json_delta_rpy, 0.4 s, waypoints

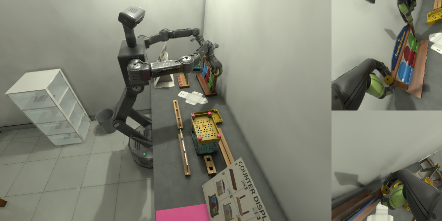R 617 -28 207, -1 0 -100, 56 -83 0, 33, tips 15 23 124, 24 71 125, 6 71 125, -10 40 63, -21 38 57. L 609 270 209, 1 0 -100, -75 66 -1, 33, tips 15 -23 125, 24 -70 125, 6 -71 126, -10 -41 63, -21 -38 58. Base. Camera 188 -1118 925, 1 72 -69, 99 -9 -8

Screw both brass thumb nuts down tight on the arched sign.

{"right": {"position": {"x": 0.7, "y": -0.5, "z": 1.0}, "rotation": {"roll": 0.1, "pitch": -0.2, "yaw": 17.9}, "thumb": {"thumb_x": 0.2, "thumb_y": -0.2, "thumb_z": 0.0}, "index": {"index_x": 0.0, "index_y": -0.8, "index_z": 0.0}, "middle": {"middle_x": 0.0, "middle_y": 0.2, "middle_z": 0.0}, "ring": {"ring_x": 0.0, "ring_y": 0.0, "ring_z": 2.0}, "little": {"little_x": 0.1, "little_y": 0.2, "little_z": 2.1}}, "left": {"position": {"x": 0.0, "y": 0.2, "z": -0.7}, "rotation": {"roll": -0.2, "pitch": 0.4, "yaw": 17.9}, "thumb": {"thumb_x": 0.2, "thumb_y": -0.1, "thumb_z": 0.2}, "index": {"index_x": 0.0, "index_y": -0.2, "index_z": 0.1}, "middle": {"middle_x": 0.0, "middle_y": 0.0, "middle_z": 0.1}, "ring": {"ring_x": 0.0, "ring_y": 0.0, "ring_z": 3.0}, "little": {"little_x": 0.2, "little_y": 0.0, "little_z": 0.7}}, "base": {"forward": -0.1, "left": 0.0, "turn_left": 0.0}}
